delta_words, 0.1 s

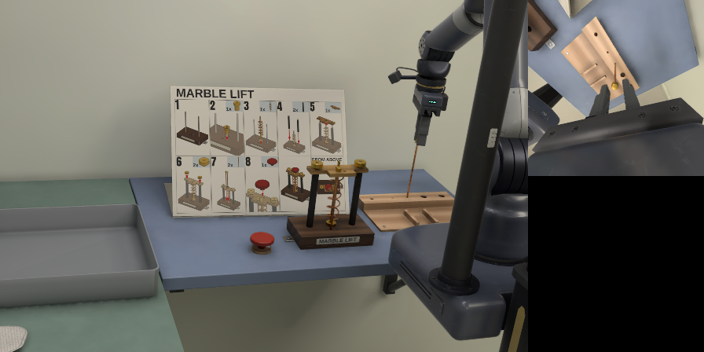R 431 627 1823, -2 100 -3, 2 3 100, 26. Base. Camera 805, 3 38 92, 100 -9 0

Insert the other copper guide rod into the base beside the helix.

R down 1 close 24 B500500500
